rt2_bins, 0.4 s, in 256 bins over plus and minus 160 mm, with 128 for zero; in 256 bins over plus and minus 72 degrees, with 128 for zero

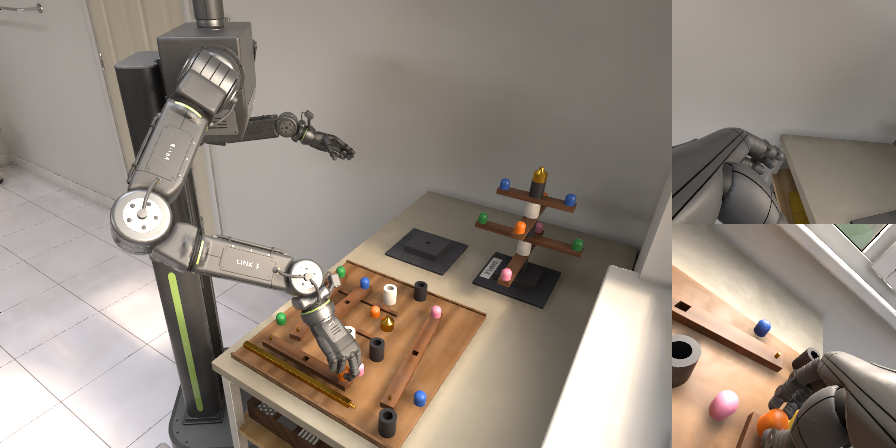R 312 -495 53, 2 4 -100, 65 -76 -2, 15, tips 13 24 104, 21 51 105, 5 53 105, -9 36 47, -18 35 43. L 369 259 201, 61 -61 -51, -63 -76 15, 81, tips 13 10 103, 18 -89 104, 3 -90 105, -11 -90 102, -24 -88 86. Base. Camera 257 -1151 742, 5 87 -49, 100 -6 -1

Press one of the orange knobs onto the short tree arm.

0 128 129 125 128 128 128 253 128 128 128 128 127 128 128 128 128 128 128 128 128 128 128 128 128 128 128 128 128 0 128 128 128 128 128 128 128 128 128 128 128 128 128 128 128 128 128 128
